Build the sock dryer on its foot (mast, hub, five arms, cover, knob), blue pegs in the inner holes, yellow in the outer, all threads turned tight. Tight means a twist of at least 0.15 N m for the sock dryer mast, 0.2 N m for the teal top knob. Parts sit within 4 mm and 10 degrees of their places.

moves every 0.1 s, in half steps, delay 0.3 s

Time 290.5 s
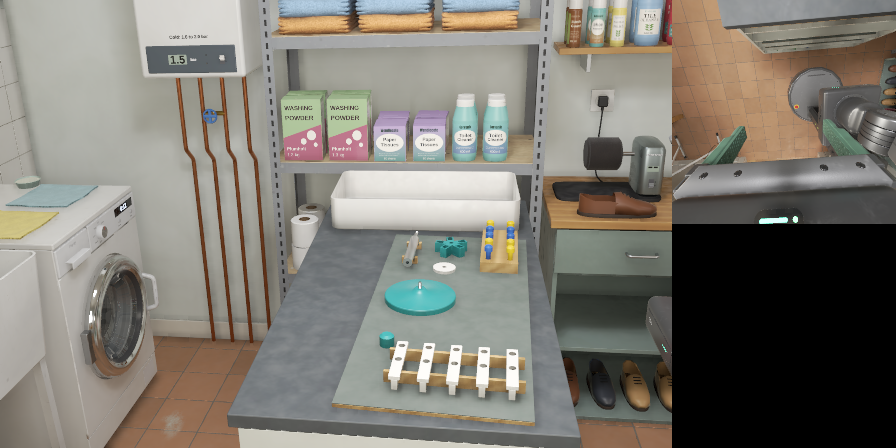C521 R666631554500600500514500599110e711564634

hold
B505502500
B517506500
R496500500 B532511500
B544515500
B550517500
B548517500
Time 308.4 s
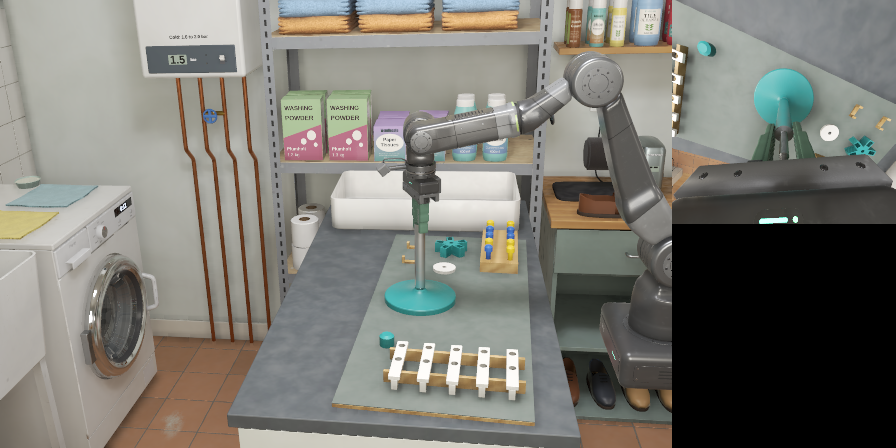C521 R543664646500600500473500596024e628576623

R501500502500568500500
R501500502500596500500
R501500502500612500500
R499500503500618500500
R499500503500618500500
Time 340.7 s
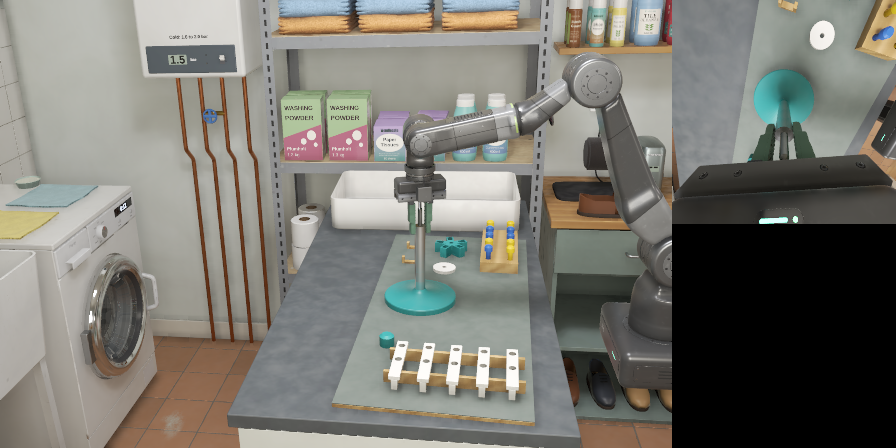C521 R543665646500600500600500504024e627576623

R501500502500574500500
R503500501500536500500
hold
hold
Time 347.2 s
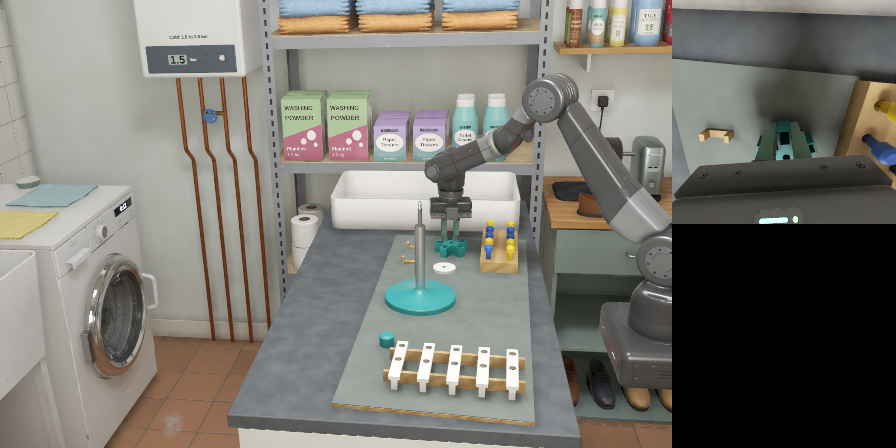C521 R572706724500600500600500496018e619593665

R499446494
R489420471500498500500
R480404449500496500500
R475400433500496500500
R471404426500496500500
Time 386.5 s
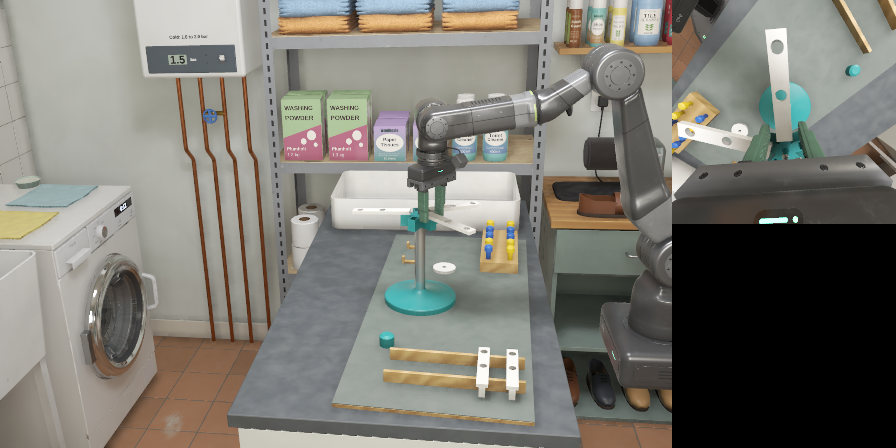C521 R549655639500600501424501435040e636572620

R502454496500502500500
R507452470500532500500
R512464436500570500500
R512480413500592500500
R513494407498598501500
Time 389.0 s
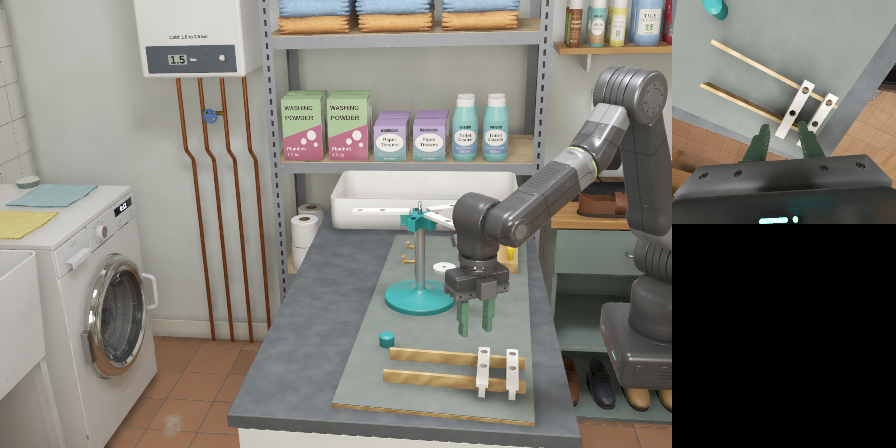C521 R560683555500600501597500524040e634578588

R502528499498508501500
R502510503
hold
hold
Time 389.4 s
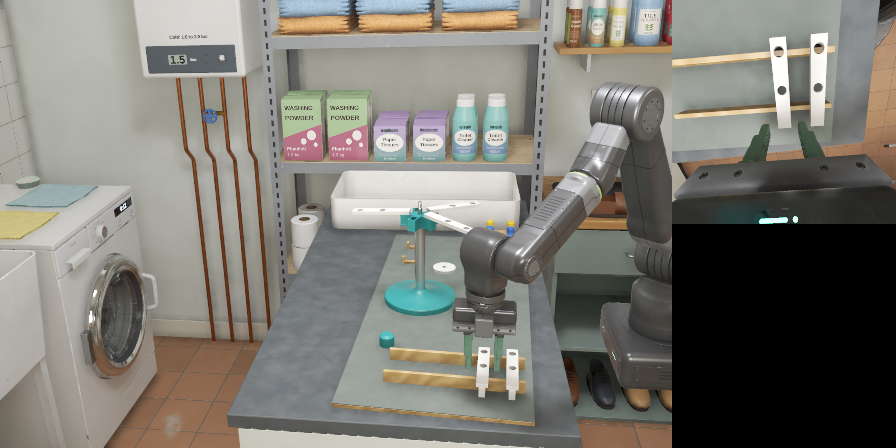C521 R562693545500600501598500480040e630583580

hold
hold
R502496503
hold
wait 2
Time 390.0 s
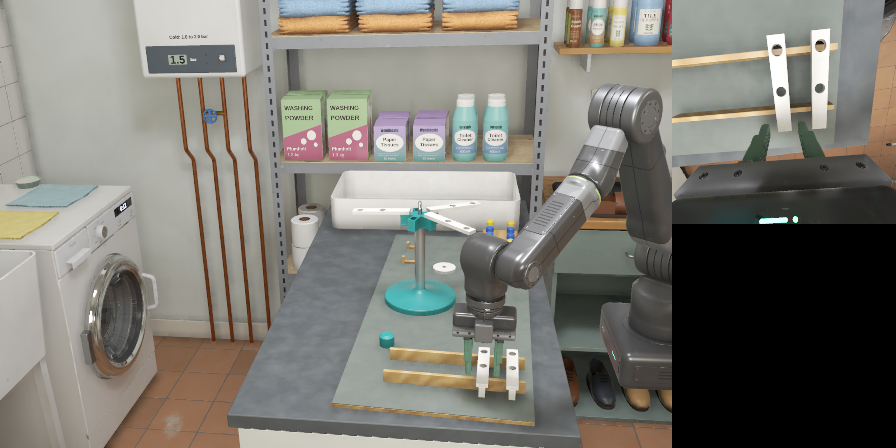C521 R562696545500600500598500478040e629584579

R502514503
R503528505
R503532505
R502526503
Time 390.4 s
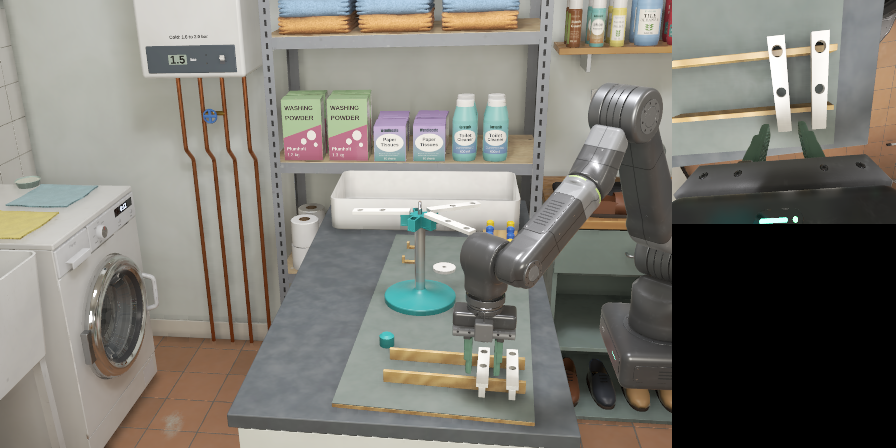C521 R562696545500600500598500478040e629584579

R502514503
hold
hold
R503498501500500500460
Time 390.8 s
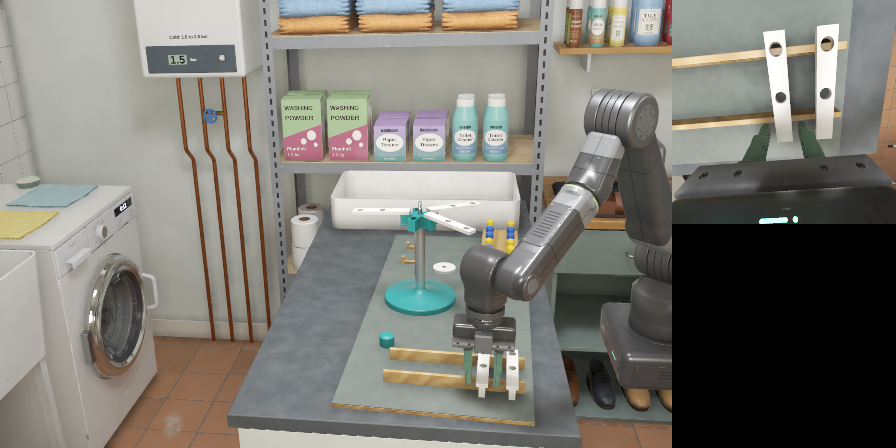C521 R562703546500600500598500478040e627586578

hold
hold
hold
hold
R501498502
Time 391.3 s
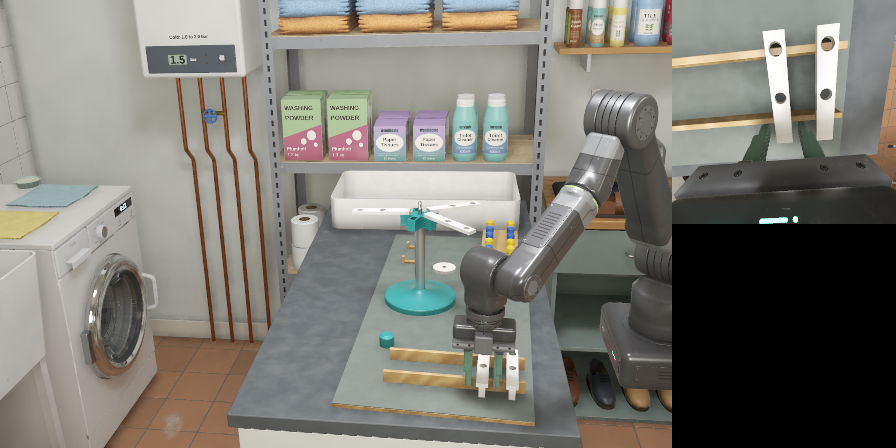C521 R562703546500600500598500478030e627586578

R501494502
R501472502
R502444503
R499414514500498500500
R497396530
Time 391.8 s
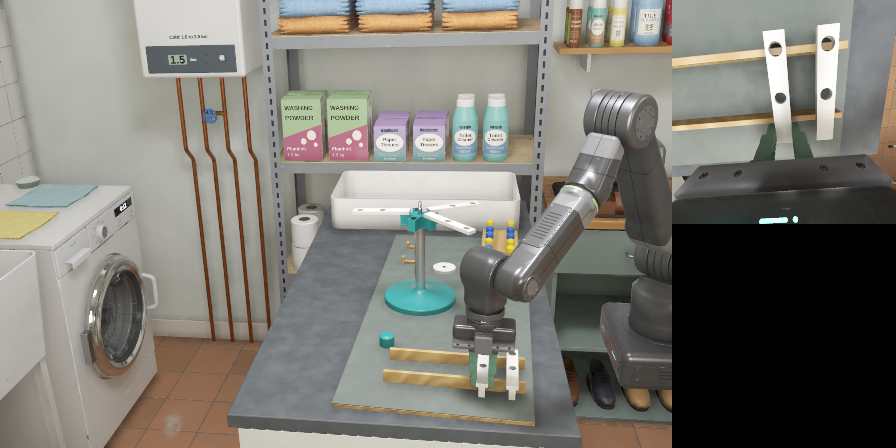C521 R562703546500600500598500478021e627586578

R492398556500496500500
R489410577500492500500
R486418591500492500500
R485420594500492500500
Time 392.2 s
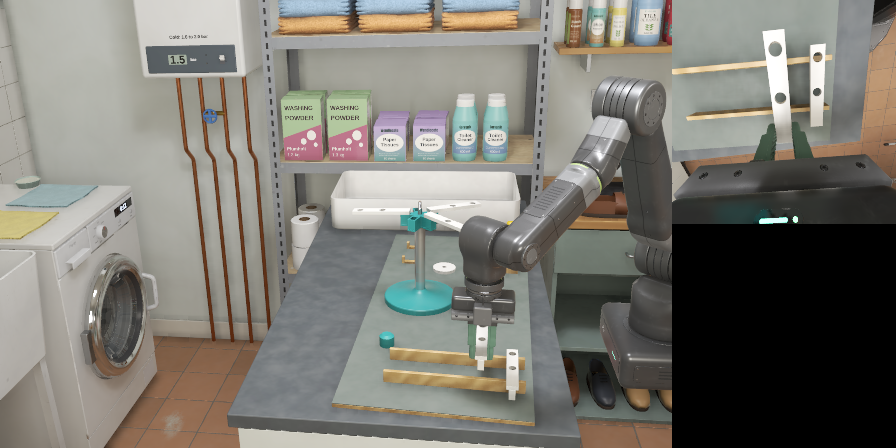C521 R561686549500600500598500479021e633580584

R485422594502492499500
R485422594502492499500
R486422596500492500500
R487422597500492500500
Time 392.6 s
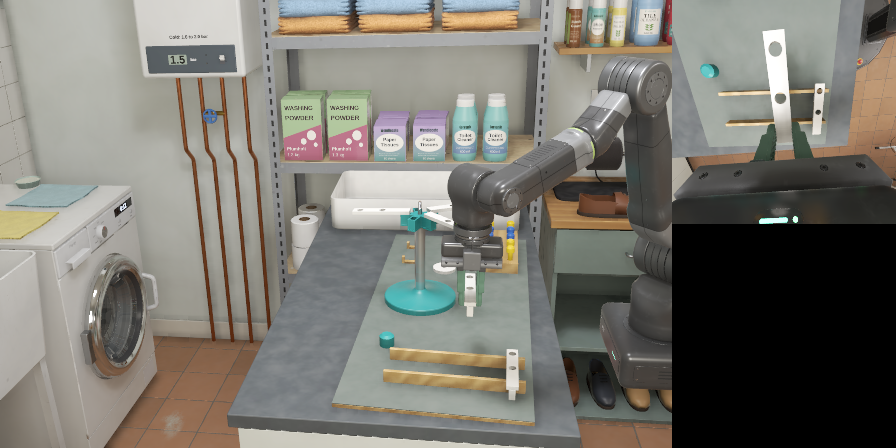C521 R558668567500600499599500485021e639574596

R485426598503492501500
R484432599503492501500
R483444607500492500500
R482456612500492500500
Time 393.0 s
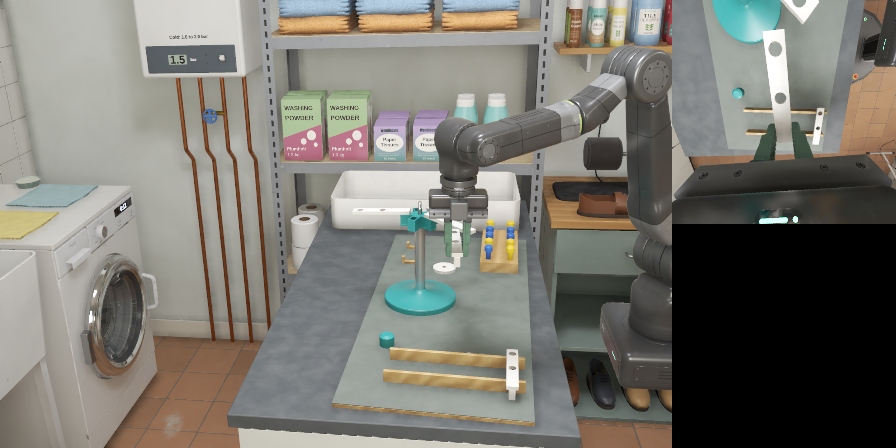C521 R554651587500600499600500491021e643570605

R481470618502492499500
R482478619503492501500
R482482619501492502500
R482482619500492500500
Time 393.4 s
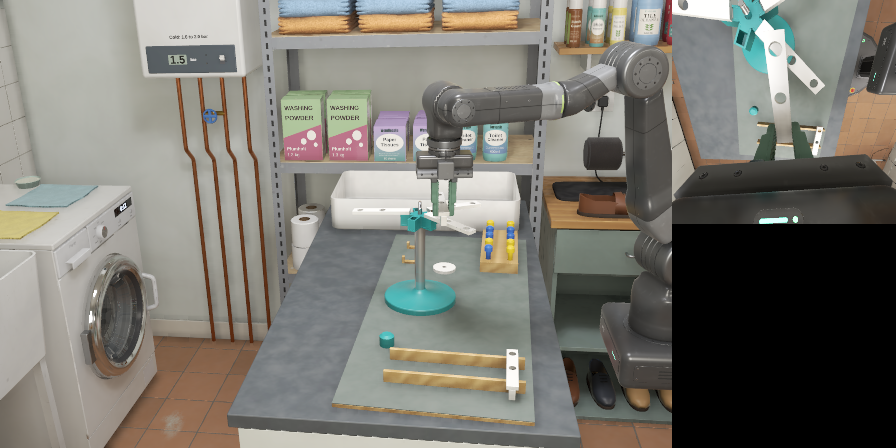C521 R550639610500600499600500497021e643570612

R480488620502492499500
R481498615503494501500
R487526590501494502500
R493556561
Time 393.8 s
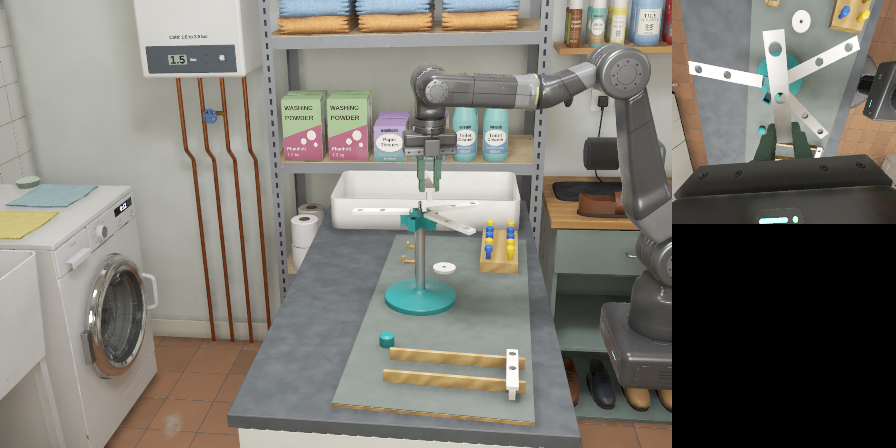C521 R546635635500600499600500503021e637572619

R496564528
R500550507
R503526498
hold
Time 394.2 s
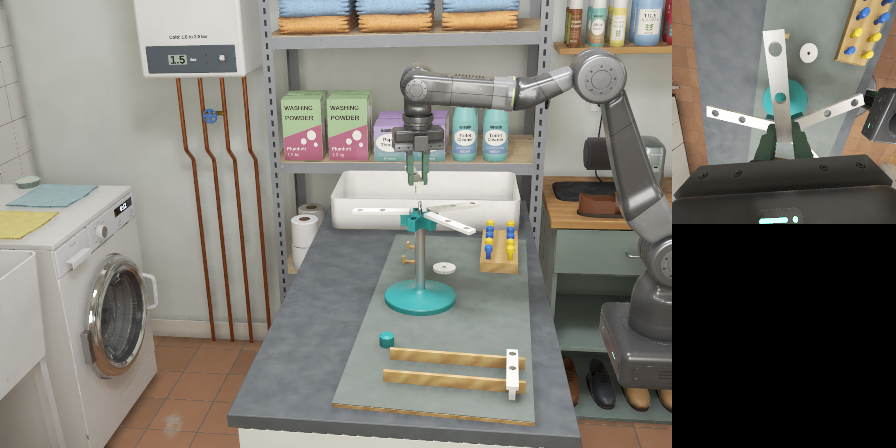C521 R542640655500600500600500507021e630575626

R502498499
hold
hold
hold
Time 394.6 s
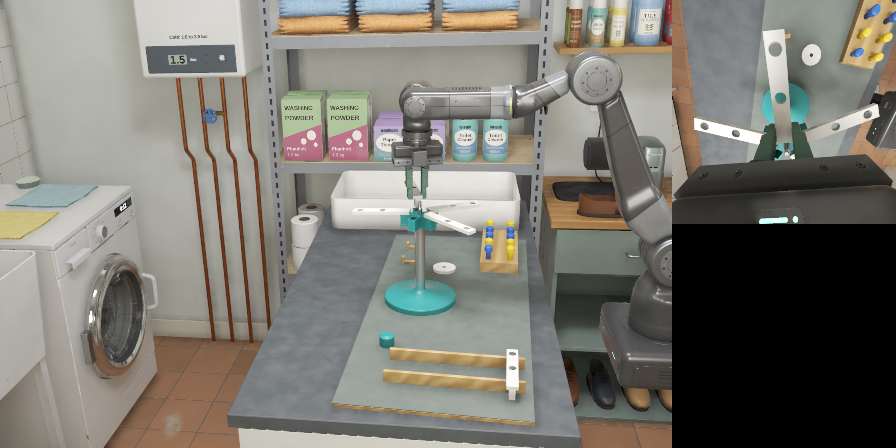C521 R542647656500600500600500507021e629575626

R503498498
R502500496
hold
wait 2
R502498499502500499500
